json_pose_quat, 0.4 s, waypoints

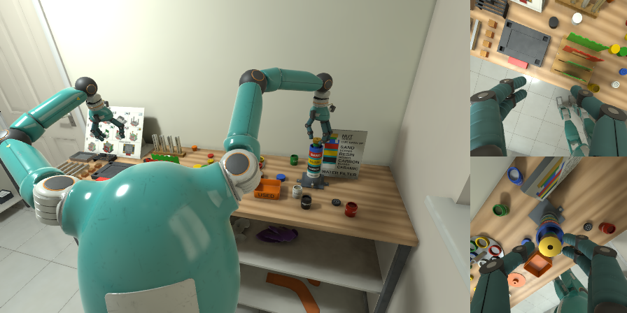R 381 -618 229, 0 0 -100, -92 -38 0, 43, tips 0 -31 145, 12 30 147, -12 29 147. L 546 245 283, 25 -5 -97, -16 -99 1, 70, tips 0 44 145, 12 -43 146, -12 -43 146. Base. Camera -529 -148 708, 87 -11 -49, -16 -99 -6
{"right": {"position": [0.381, -0.618, 0.229], "rotation": [0.001, 0.832, -0.555, 0.002], "gripper": 0.043, "thumb": [0.000, -0.031, 0.145], "index": [0.012, 0.030, 0.147], "middle": [-0.012, 0.029, 0.147]}, "left": {"position": [0.546, 0.245, 0.283], "rotation": [0.014, 0.989, -0.080, 0.127], "gripper": 0.070, "thumb": [0.000, 0.044, 0.145], "index": [0.012, -0.043, 0.146], "middle": [-0.012, -0.043, 0.146]}, "base": [0.000, 0.000, 0.000]}

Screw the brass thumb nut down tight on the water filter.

{"right": {"position": [0.379, -0.617, 0.230], "rotation": [0.004, 0.989, -0.148, 0.002], "gripper": 0.044, "middle": [-0.012, 0.030, 0.147]}, "left": {"position": [0.546, 0.245, 0.284], "thumb": [0.000, 0.044, 0.146], "index": [0.012, -0.042, 0.146], "middle": [-0.012, -0.042, 0.146]}}
